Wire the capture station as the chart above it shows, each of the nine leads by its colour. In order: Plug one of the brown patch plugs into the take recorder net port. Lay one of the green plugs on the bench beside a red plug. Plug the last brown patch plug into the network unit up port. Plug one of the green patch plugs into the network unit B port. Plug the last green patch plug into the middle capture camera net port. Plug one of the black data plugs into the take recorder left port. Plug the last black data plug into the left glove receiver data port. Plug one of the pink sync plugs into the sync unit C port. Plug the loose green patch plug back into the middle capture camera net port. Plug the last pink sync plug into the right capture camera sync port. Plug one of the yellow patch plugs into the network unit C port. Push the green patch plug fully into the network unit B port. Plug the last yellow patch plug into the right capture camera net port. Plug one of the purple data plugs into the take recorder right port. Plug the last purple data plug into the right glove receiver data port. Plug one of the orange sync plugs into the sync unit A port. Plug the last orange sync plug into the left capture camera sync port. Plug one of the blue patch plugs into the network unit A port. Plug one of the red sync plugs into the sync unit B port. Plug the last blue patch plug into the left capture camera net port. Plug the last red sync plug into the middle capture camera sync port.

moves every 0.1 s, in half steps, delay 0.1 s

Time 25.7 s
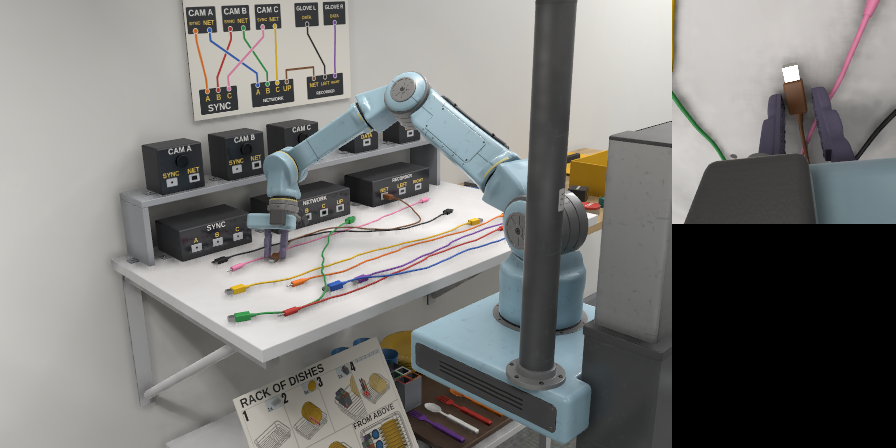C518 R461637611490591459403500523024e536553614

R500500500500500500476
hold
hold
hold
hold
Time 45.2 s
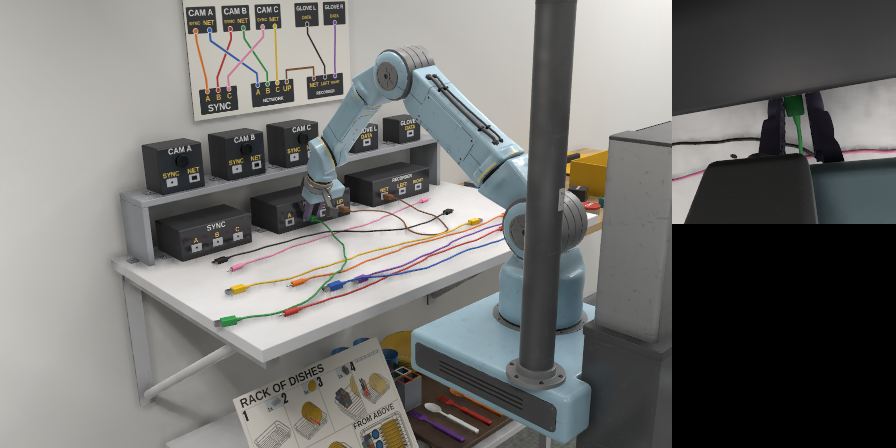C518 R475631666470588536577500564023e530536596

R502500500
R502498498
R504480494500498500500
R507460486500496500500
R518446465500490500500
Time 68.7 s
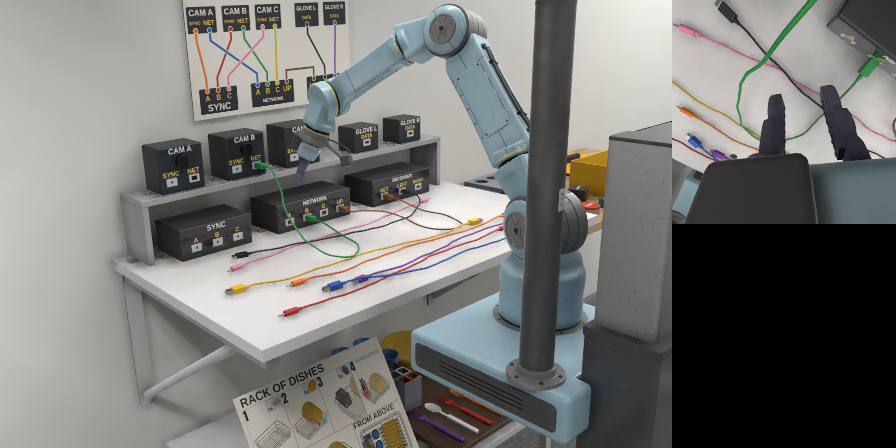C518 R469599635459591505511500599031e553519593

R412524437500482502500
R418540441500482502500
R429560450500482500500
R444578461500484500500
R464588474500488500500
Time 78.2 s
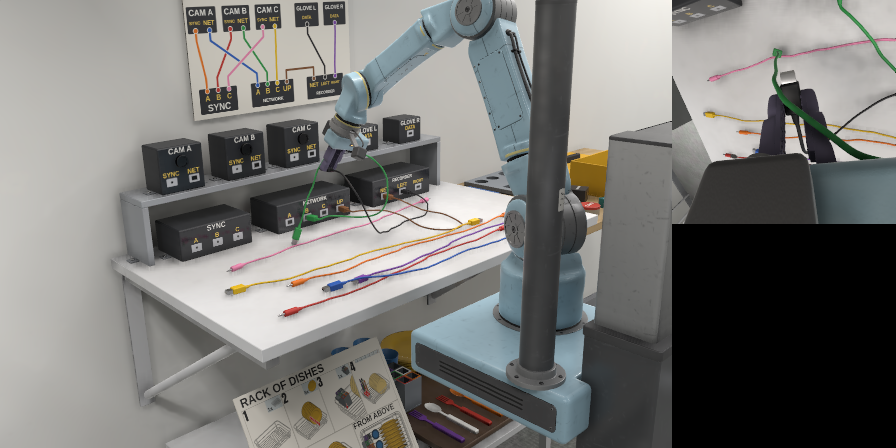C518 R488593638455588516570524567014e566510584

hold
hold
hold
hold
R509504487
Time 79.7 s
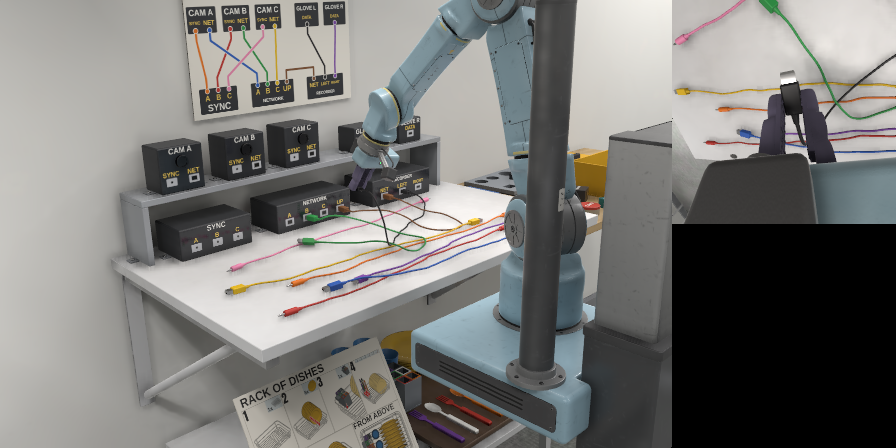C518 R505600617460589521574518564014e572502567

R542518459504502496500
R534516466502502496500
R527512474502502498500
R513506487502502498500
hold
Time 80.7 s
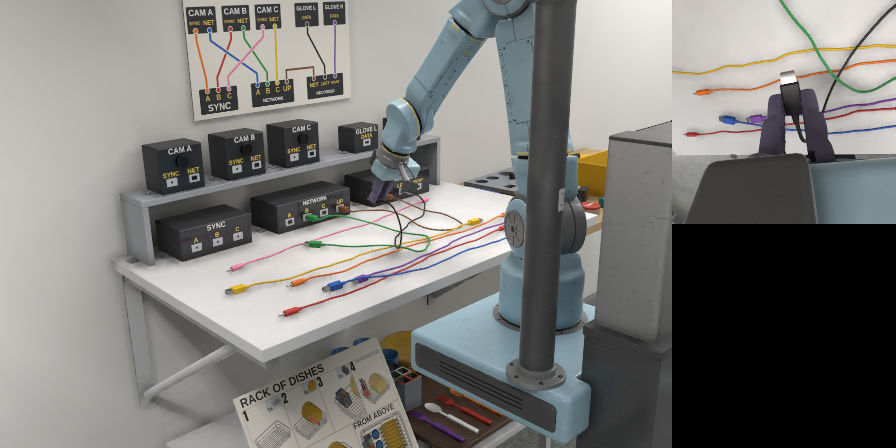C518 R515604608464590525576514563014e575499558

R566474498504500494500
R586468497506500492500
R598464496508500492500
R602462502508498492500
R601460512506498494500
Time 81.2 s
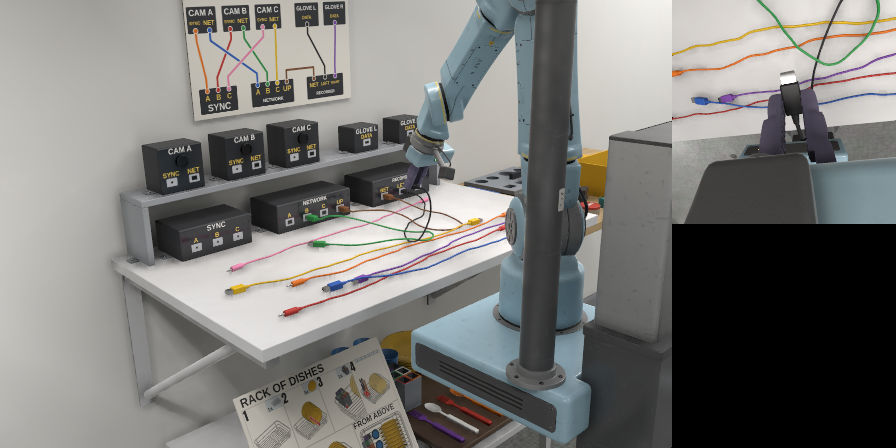C518 R536596607469591529577505564014e581497540

R600462528504500494500
R595464544
R590464557502500498500
R584466569502500498500
R577468574
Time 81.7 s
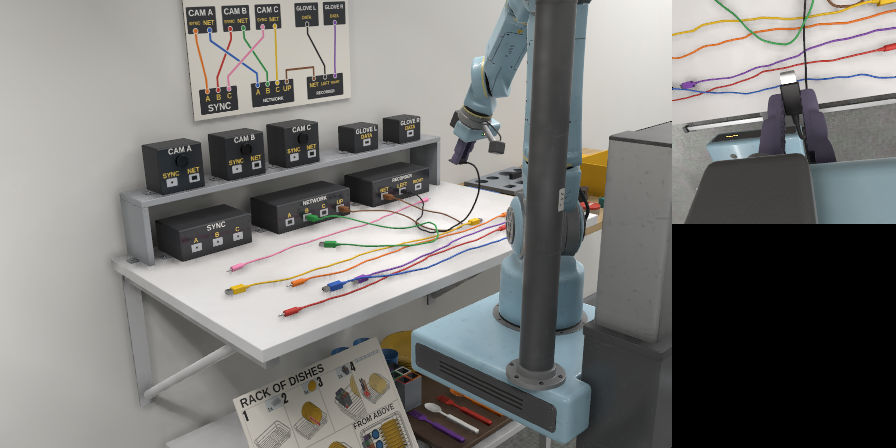C518 R562586617472591532577501564014e583497531

R571472578
R565474582
R546480595
R516490603
R478506597
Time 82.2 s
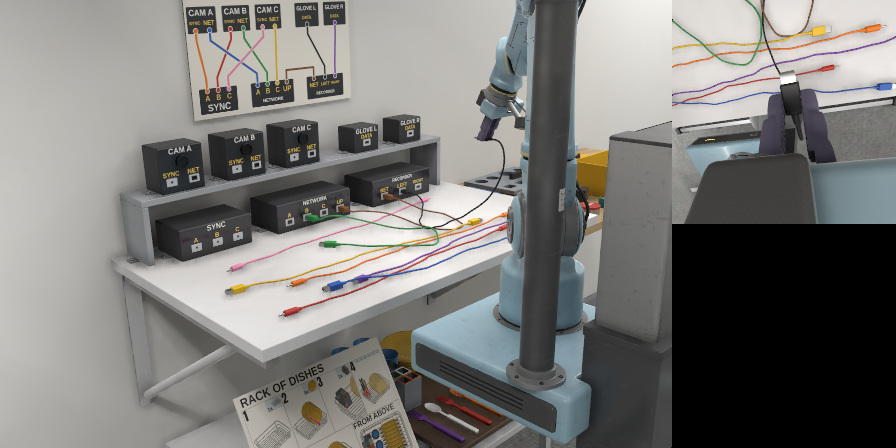C518 R579579641473591532577500564014e586497548

R449516591
R431522582e497522582
R423526579
R420528577
R418526575
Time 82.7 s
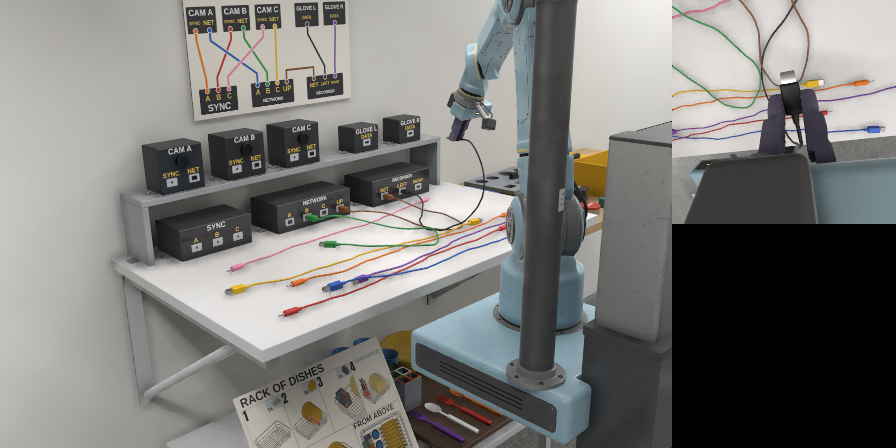C518 R564584665473591532577500564014e586503572

R418526575
R420524575
R420522577
R419520579
R417516579
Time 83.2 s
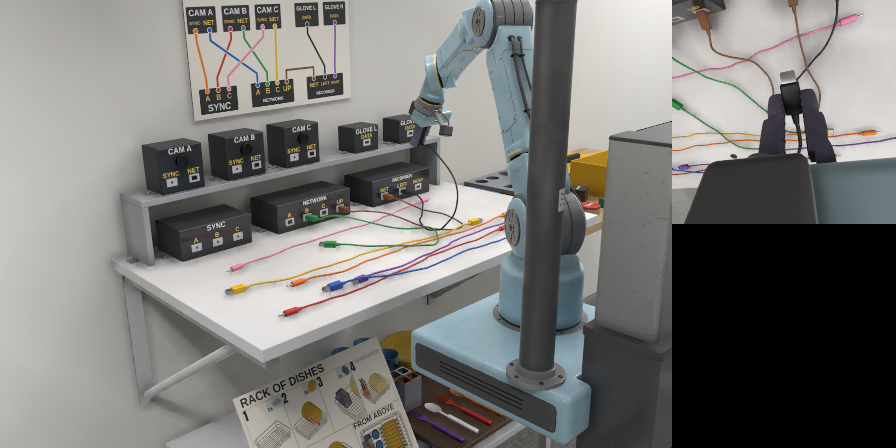C518 R543590686473591532577500564014e577514594

R419512579
R424510575
R432508566
R447506549
R464504532
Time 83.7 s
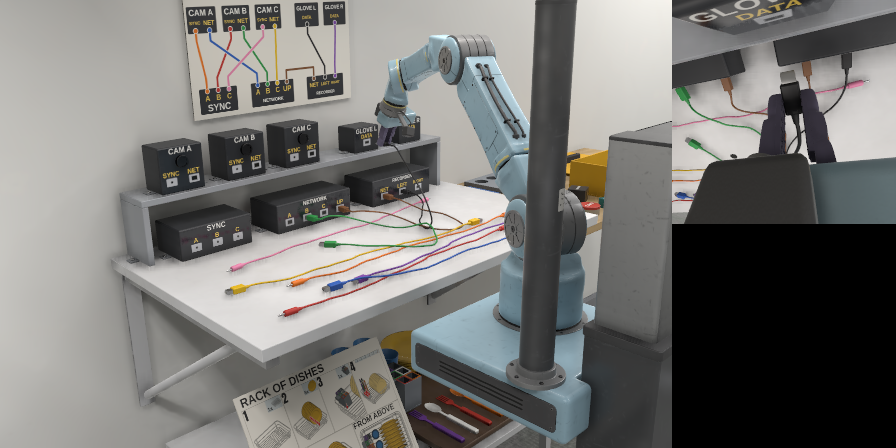C518 R524593706473591532577500564014e564533612

R483500517
hold
hold
hold
hold
hold
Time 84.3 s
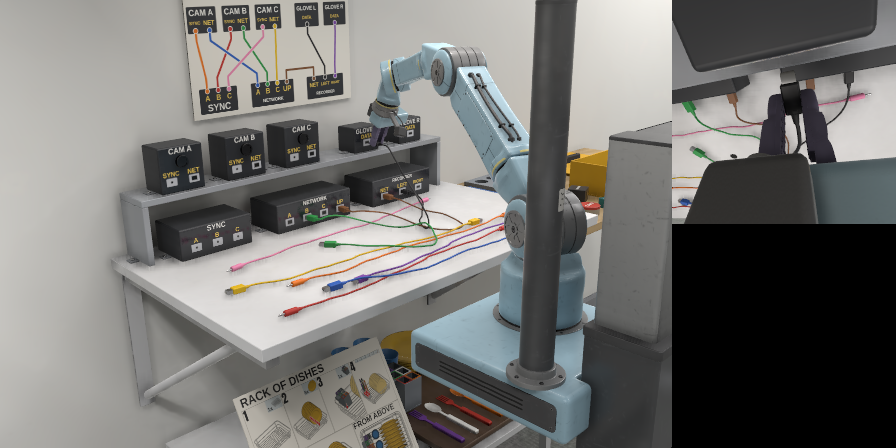C518 R520594709473591532577500564014e560539616

R498500502
R496500504
R494500506
R494500506
R494500506
R494500506
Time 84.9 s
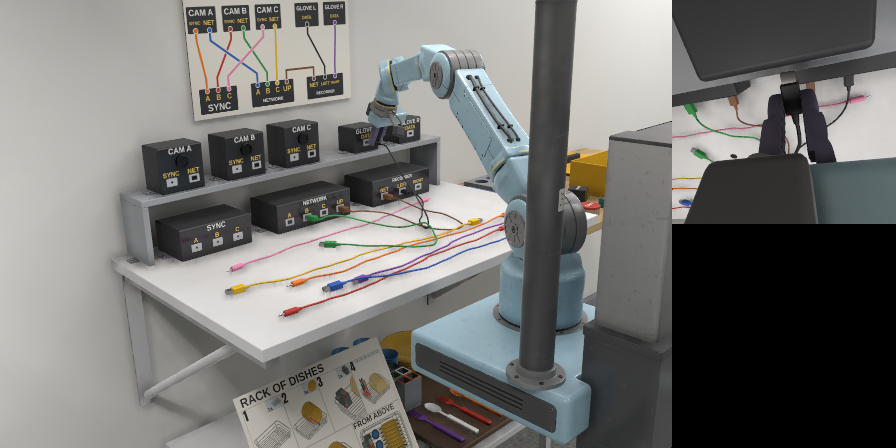C518 R519594711473591532577500564014e559541617

R494500506
R494500506
R492500508
R492500508
R491500511
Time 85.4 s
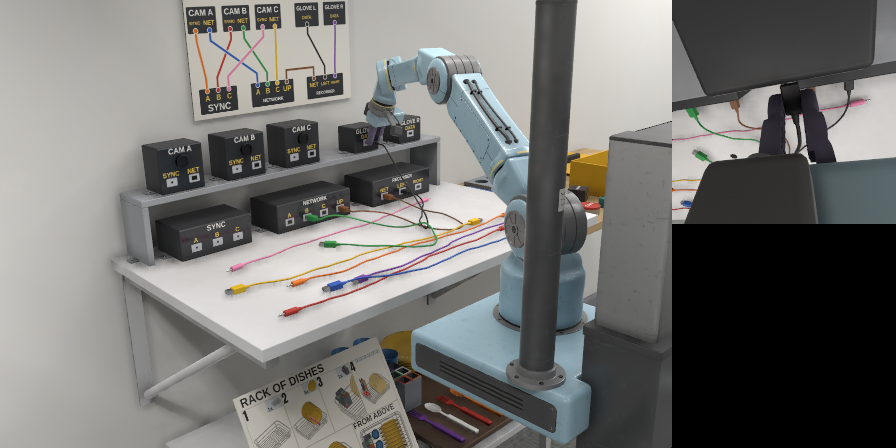C518 R518594712473591532577500564014e558544619

R491500513
R489500513
R489500513
hold
hold
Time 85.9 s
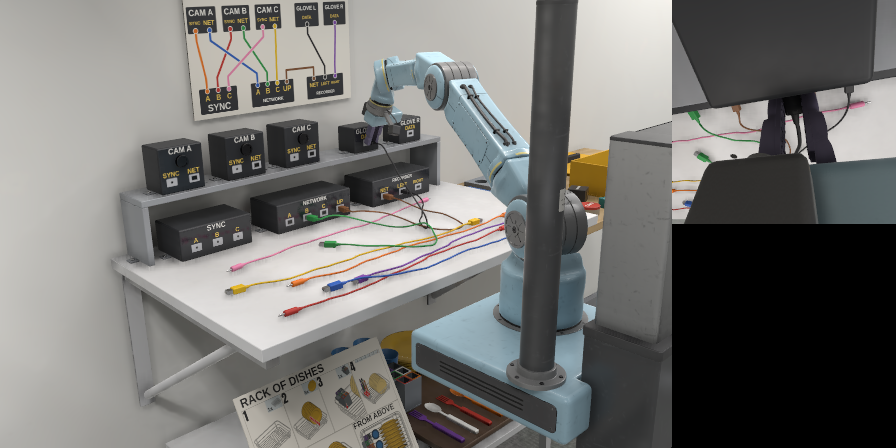C518 R517594713474591531577501564014e557547621

R494500506
R498502502504500502510
R498500502502500502507
hold
R502500500
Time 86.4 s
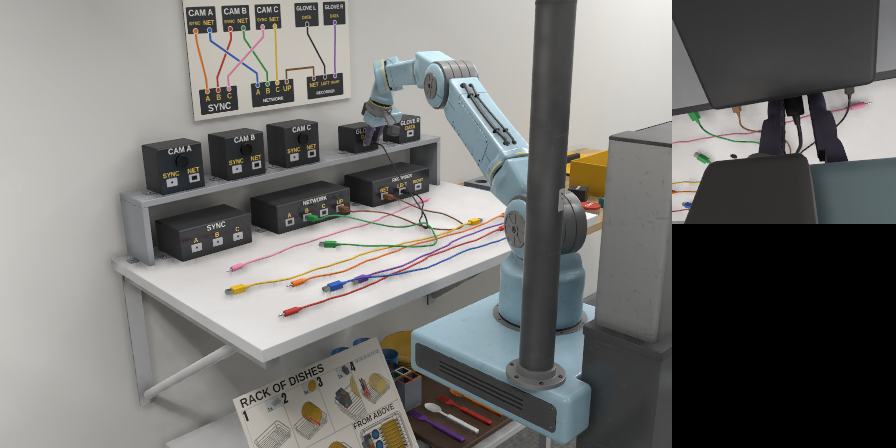C518 R517594714473591532577500564022e557546620

R502498498
R506482492
R511466481500496500500
R527458456500486500500
R542458433500476500500
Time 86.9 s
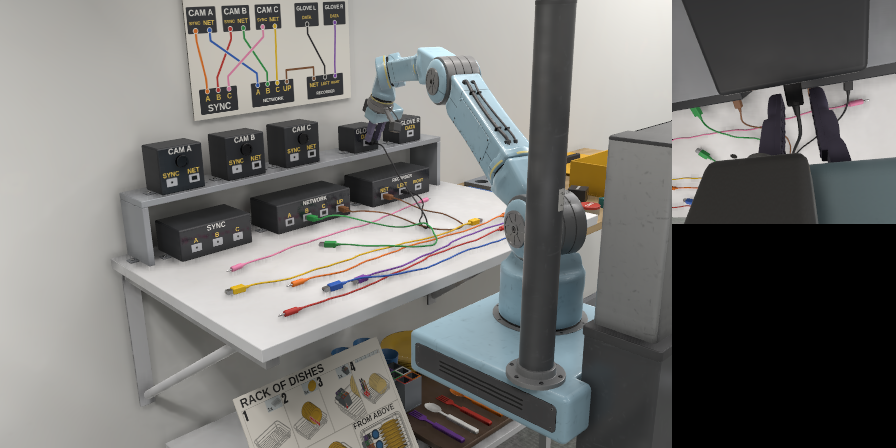C518 R518590712472591532576500565022e558542618

R533460414500468500500
R510470405500464500496
R478486403500462500500
R452496405500464500500
R433504410498464500500
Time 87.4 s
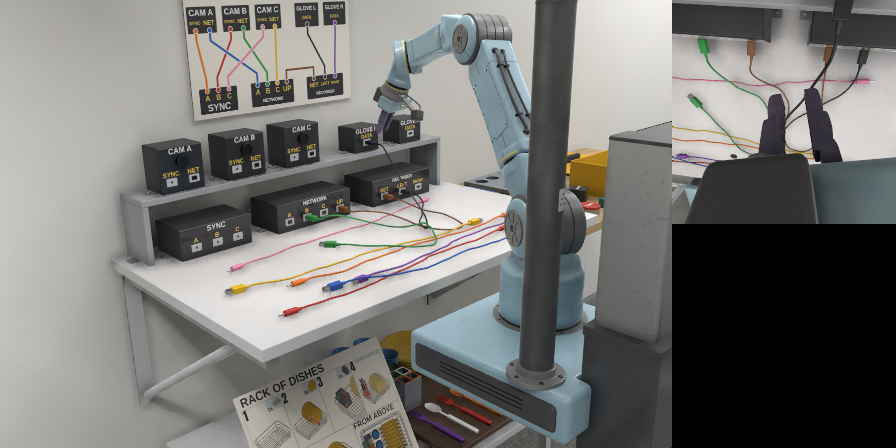C518 R523582691465591524557500582018e569521602

R425508412498464500500
R425510418500468500500
R423508416500468500500
R425508416500466500500
R425510416500466500500
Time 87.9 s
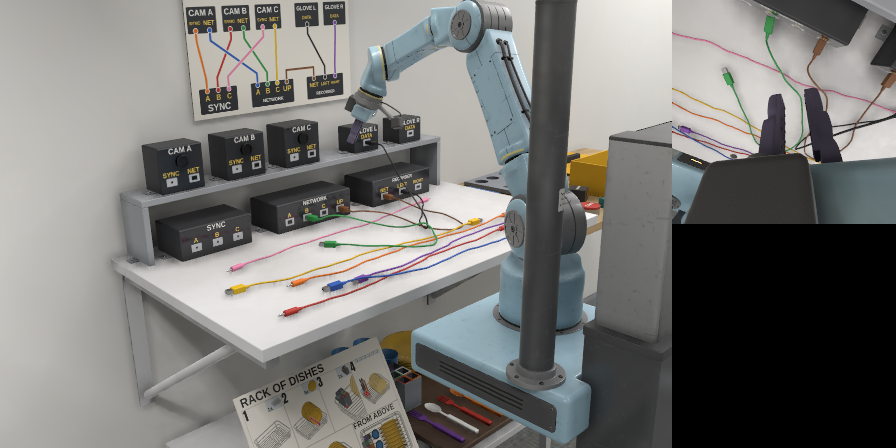C518 R502583665459591510524500597018e566516594

R425510416498466500500
R427508416498466500500
R425510416500466500500
R425510416500468500500
R425510416500468500500
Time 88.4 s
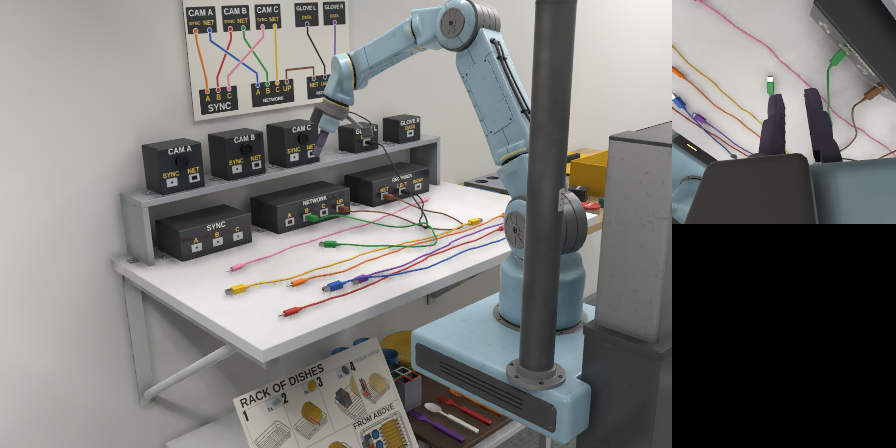C518 R481586642458591496492500600018e559516591

R427510416500466500500
R427512416498466500500
R429520418498466500500
R429530420500466502500
R433540424500466502500
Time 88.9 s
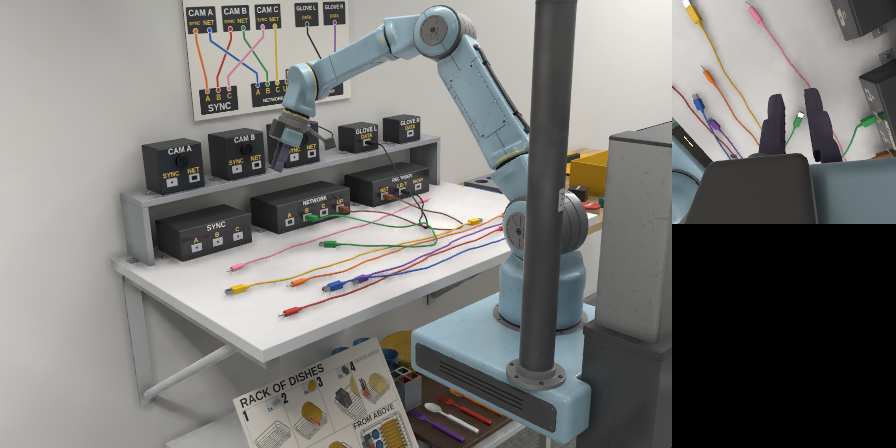C518 R460590619462591483460501592018e548520590

R440556429500466500500
R446570437500468500500
R457586450500470500500
R470594466500474500500
R483596479500480500500
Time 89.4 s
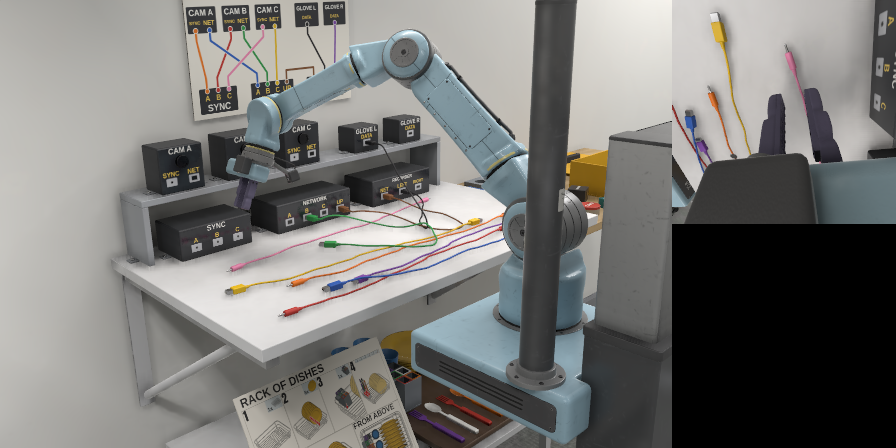C518 R444607601469591472433500575018e532532593

R493592488500484502500
R500570494500490502500
R500548498500494500500
R500524500
hold
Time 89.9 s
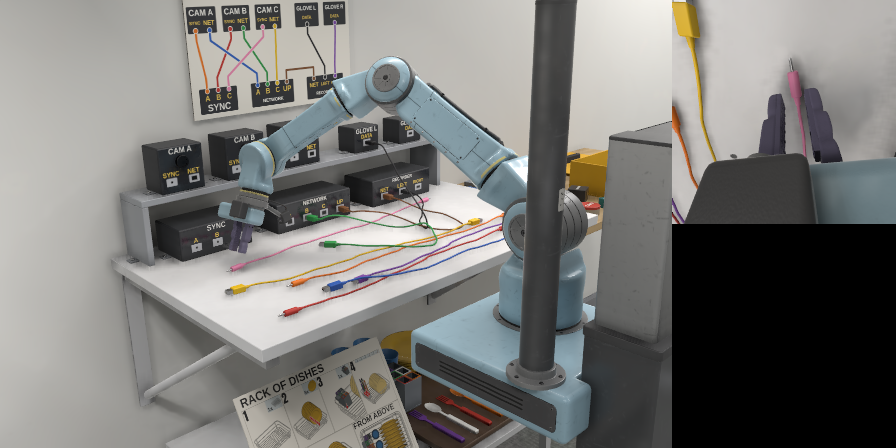C518 R441628598473591468424500565018e525544599

hold
hold
R498512498
R498522498
R498526498
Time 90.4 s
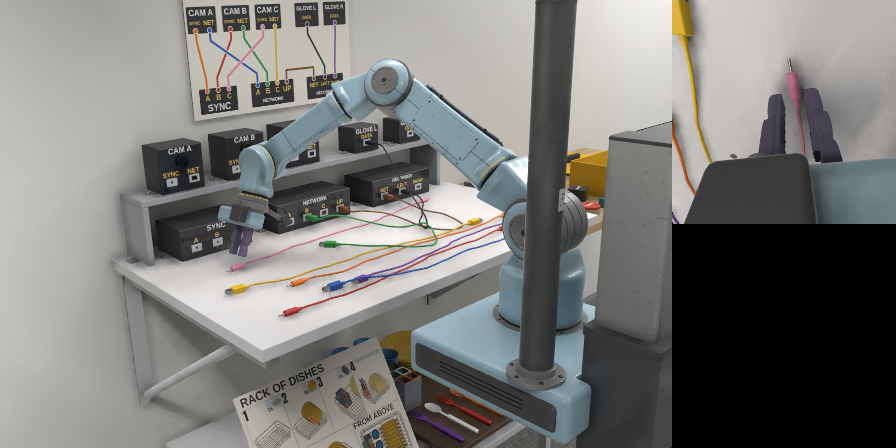C518 R441630598473591468424500565018e525545599

R498524500
R498520500
R500516500
R502508500
R500504500
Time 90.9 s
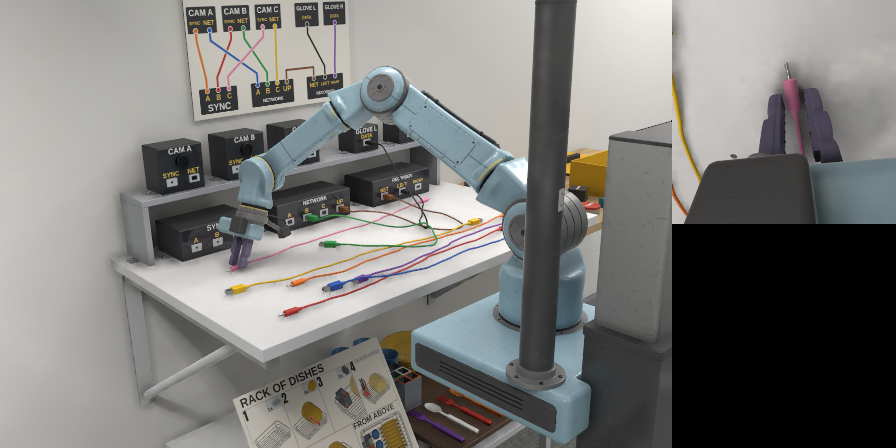C518 R441636598473591468424500565018e523548600

hold
hold
R500500500500502500482
hold
hold
hold
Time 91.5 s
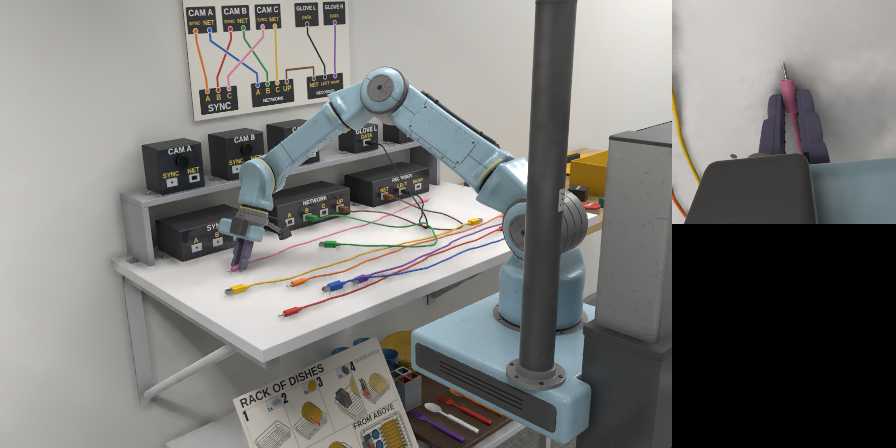C518 R441637598473591468424500565011e523548600

hold
hold
R500496498
R495484490
R489472481
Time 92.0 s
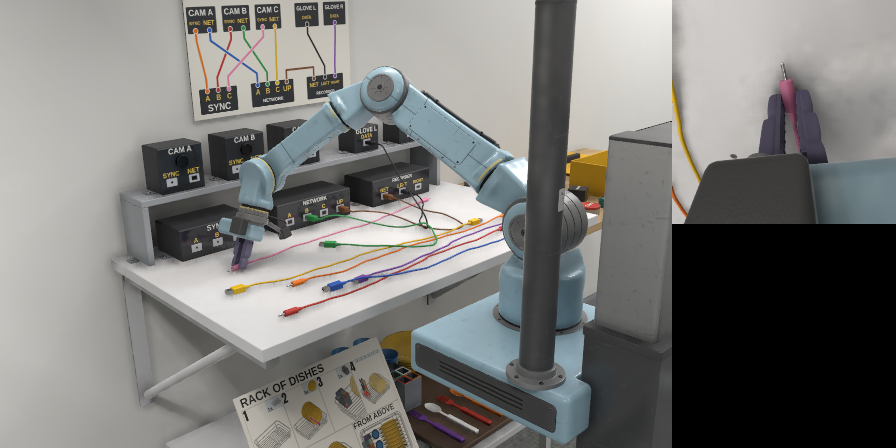C518 R441636597473591468424500566010e523548600

R480462461
R473458446
R466454436
R466454436
R468448438500504500500
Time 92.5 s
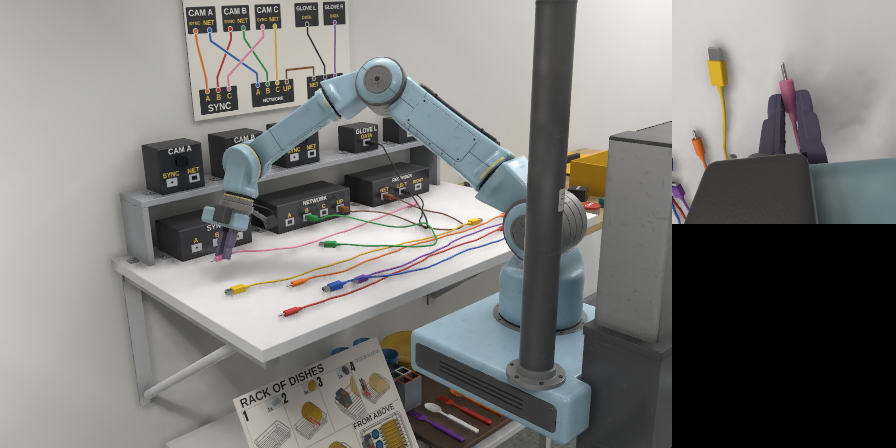C518 R433625584473591468424500565010e520543592

R470446442500508500500
R471440444500510500500
R475438447500514500500
R477432451500518500500
R479430455500522500500
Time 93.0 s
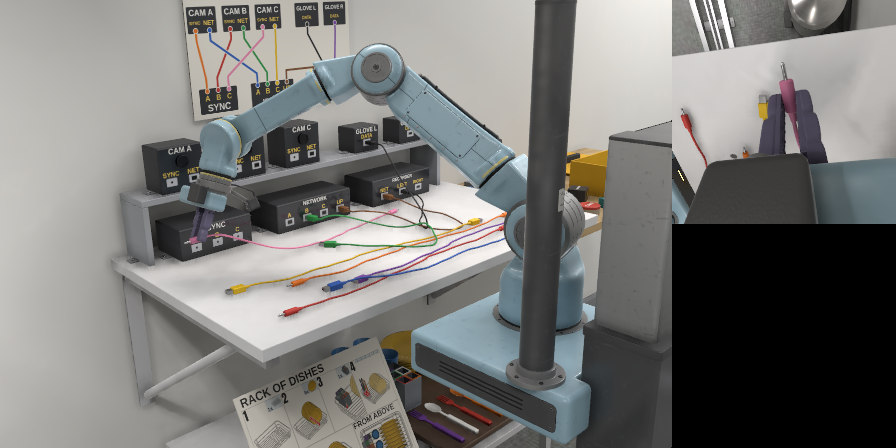C518 R426609569470591471431500573010e517535579

R482428461500526500500
R484424463500528500500
R486424469502528500500
R488428471502528500500
R488426471500530500500
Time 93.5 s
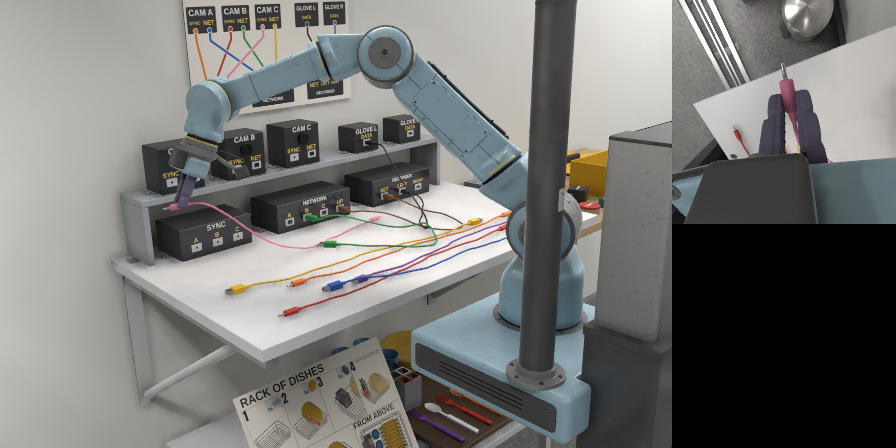C518 R421590559464591479449500586010e519527565

R488426471500530500500
R488426471500530500500
R490430473500530500500
R499448488502530500500
R510470503502532500500
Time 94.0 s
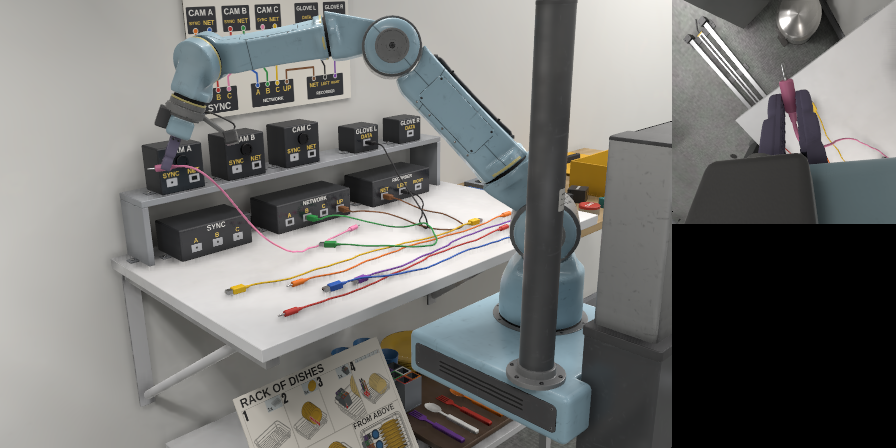C518 R418568551459591491479500598010e520522553

R526500529500534500500
R541526552500536500500
R550544565500536500500
R554550569500536500500
R554552571500536498500
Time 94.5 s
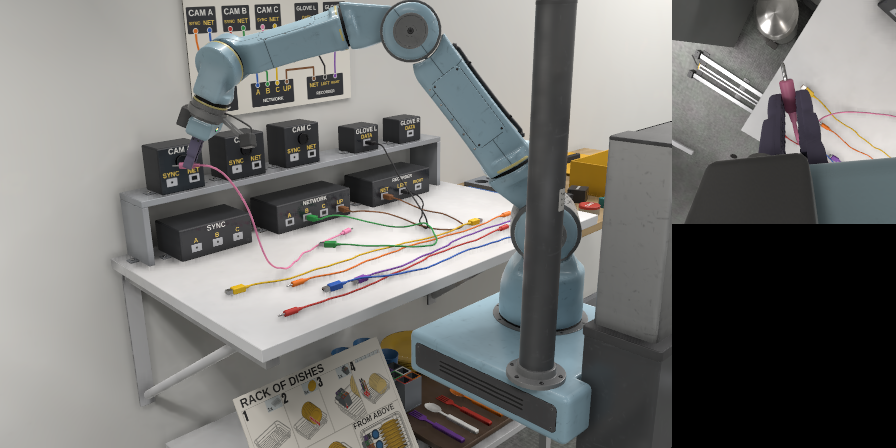C518 R428573562458590505512500599010e528515550

R554552569500536498500
R554552569502536498500
R556552571502538500500
R556552569500536500500
R554552569500536500500
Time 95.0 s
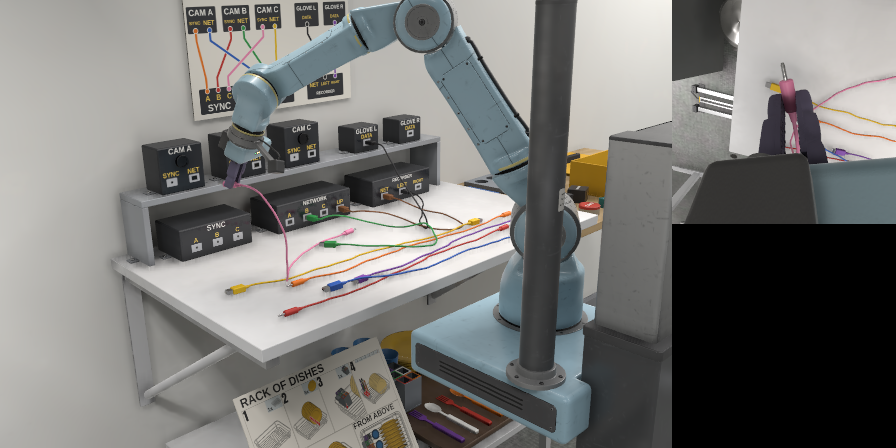C518 R443587582462591519546500589010e535511551

R554554573502536498500
R548556573502536498500
R532562574500532500500
R516570575500526500500
R494574574500518500500
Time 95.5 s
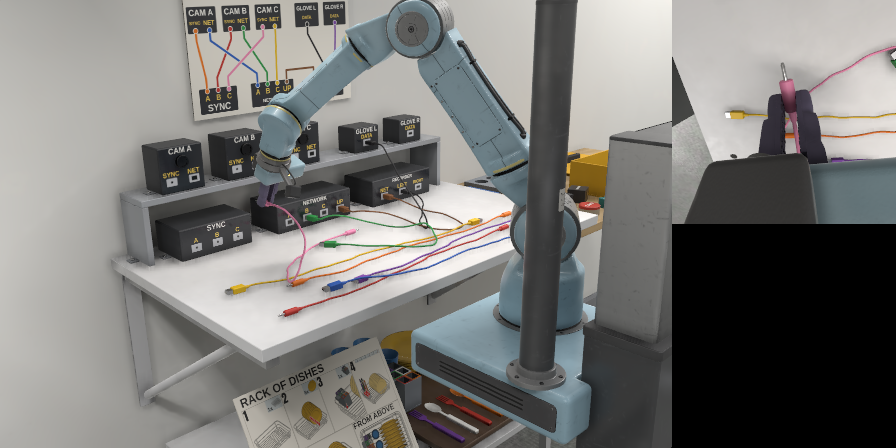C518 R455602600470591529570500571010e533513554

R476572570500512500500
R462572566
R454570561
R453564555
R457558551
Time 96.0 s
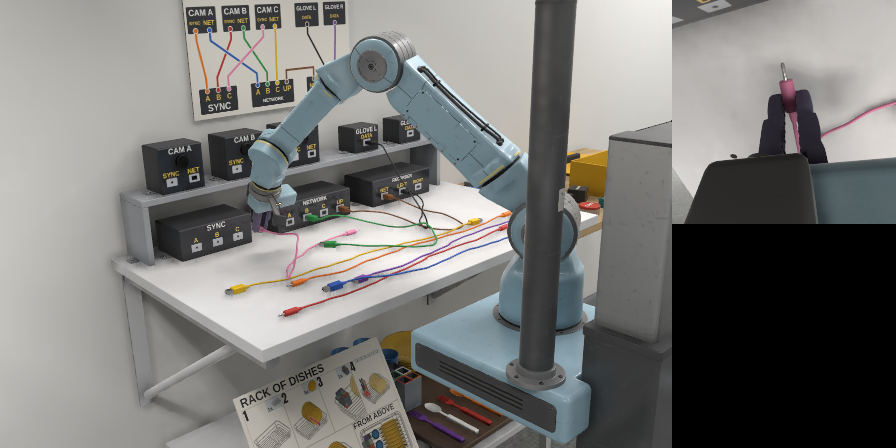C518 R447623620474591532577500564010e518528566

R464540538
R473522526
R487508513
hold
hold
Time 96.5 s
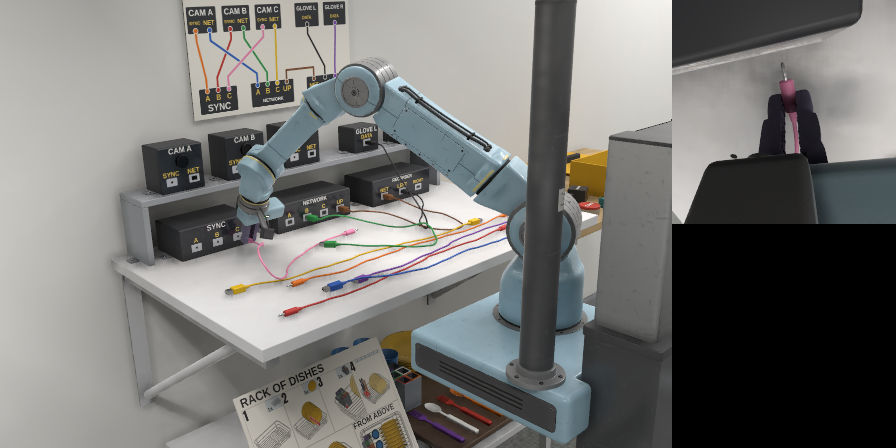C518 R440631628473591532577500564010e511540574

hold
R500500500
hold
hold
hold
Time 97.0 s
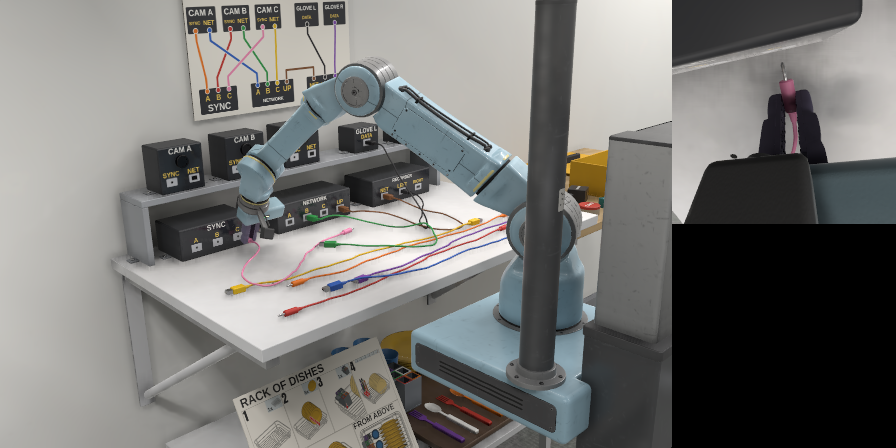C518 R441631628473591532577500564010e511540574

hold
hold
R496500504
R492500506
R492502508
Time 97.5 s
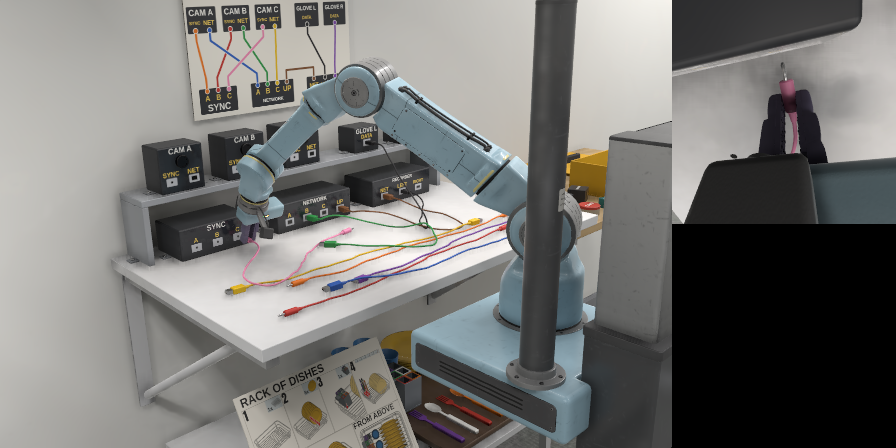C518 R440631629473591532577500564010e511540574

R492500508
R492498506
R492500506
R492500508
R492500508
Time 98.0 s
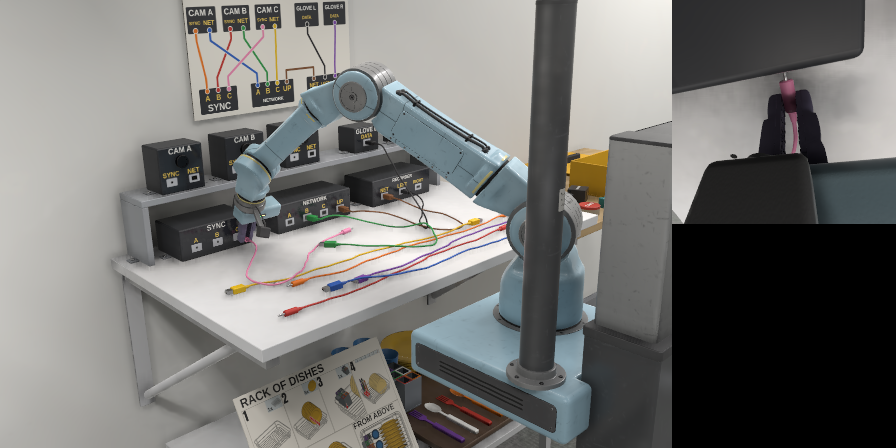C518 R438631631473591532577500564010e510542575

R493500510
R493500510
R491500513
R489500513502500502500
R487500515
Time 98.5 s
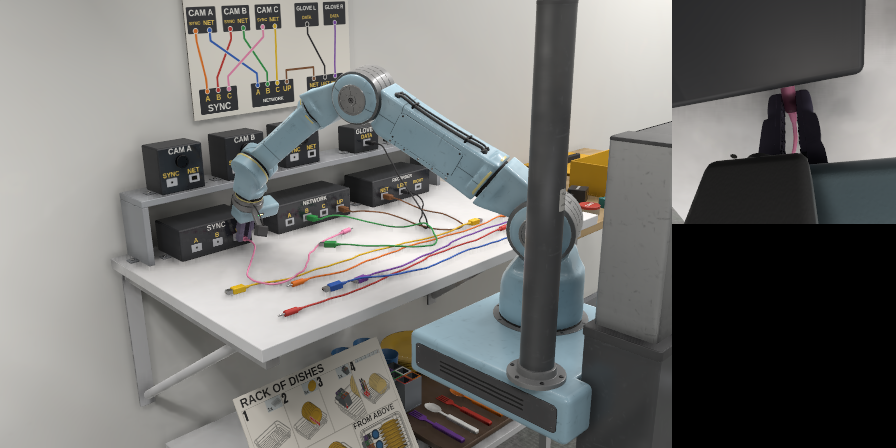C518 R437631632474591531577500564010e509544577

R489500515
hold
hold
R494500508
R498500504502498502511
hold
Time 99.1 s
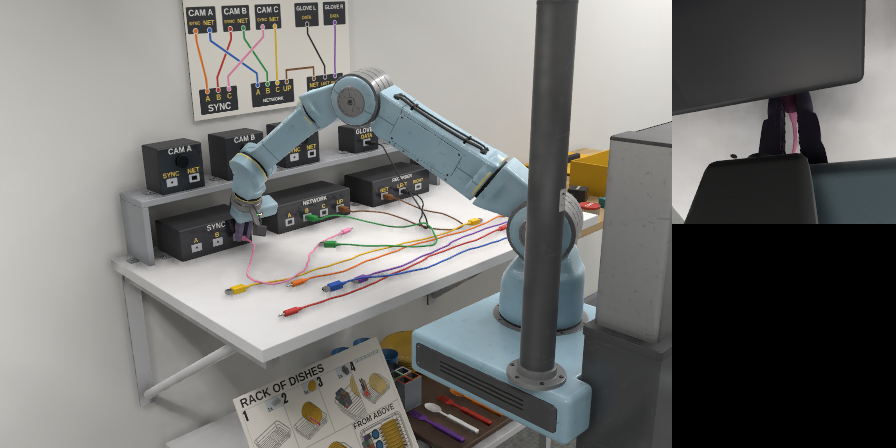C518 R436631633474591532577500564010e509545577

R498500504502500502500
hold
R502498500
R504484496
R507466490500498500500
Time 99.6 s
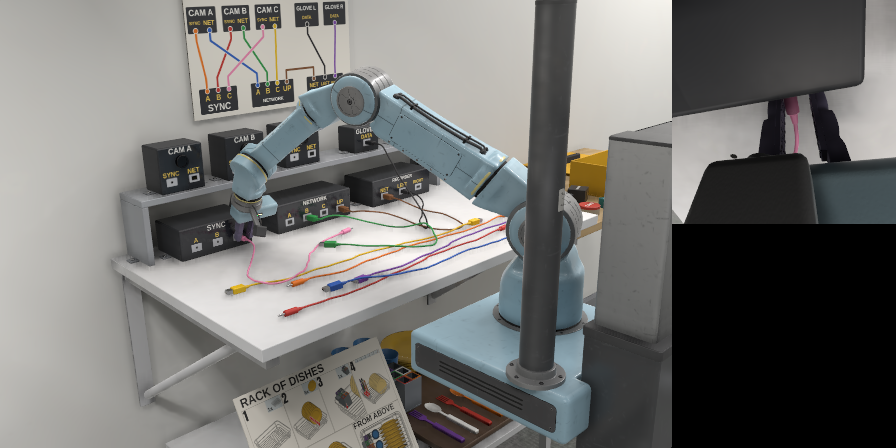C518 R436631633473591532577500564021e509544577

R519448475500488500500
R536444464500480500500
R560448466500472500500
R581462475500466500500
R594484492498466500500
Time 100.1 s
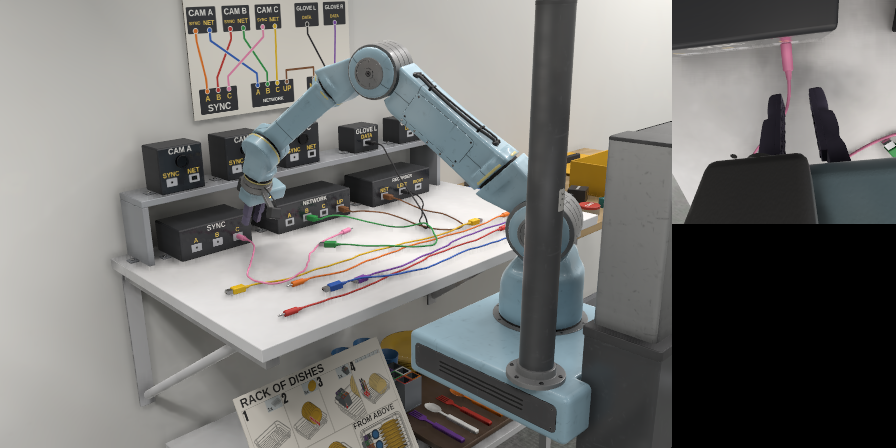C518 R444619626469591529567500574021e519530575

R598498502498468500500
R599506510500470500500
R599506510500470500500
R595508508498470500500
R593514509498470500500e578488539
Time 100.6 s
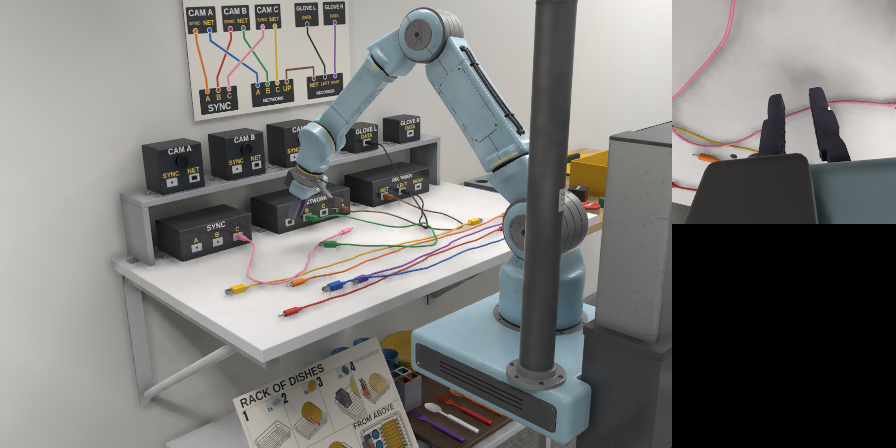C518 R471617626461590518542500591021e544518585

R577528507500472500500
R558546505500474500500
R534550506498482500500
R514540503498492500500
R502522498
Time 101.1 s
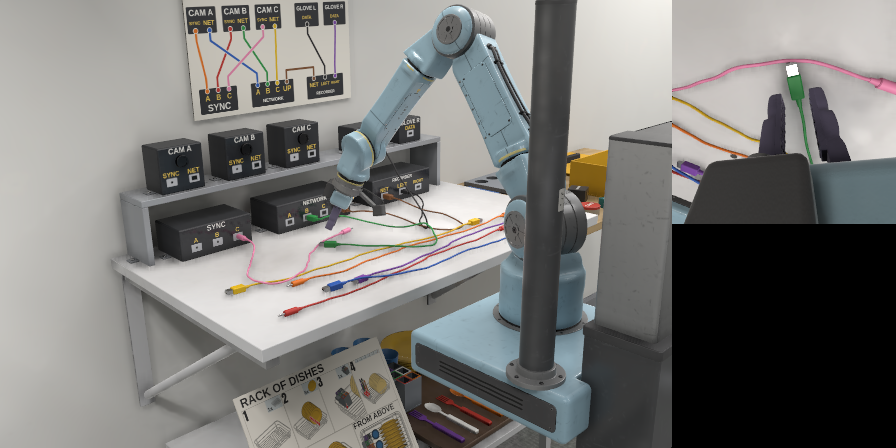C518 R489626628458590508519500598021e559520597

R500508498500498498500
hold
R500500500500500500500
hold
hold
R498510500
